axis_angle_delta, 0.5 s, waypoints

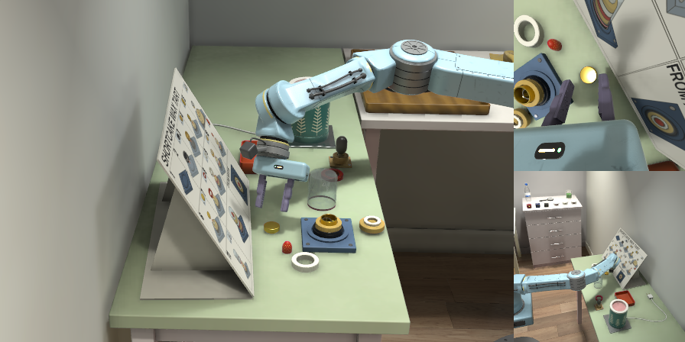R 762 169 53, 16 54 -83, 96 -29 -1, 39. Camera 753 1462 782, 1 -89 -46, -100 -2 1

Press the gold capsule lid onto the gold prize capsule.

position: 0.2 0.2 -1.2; rotation: 0.36 -0.05 -0.93 1.5
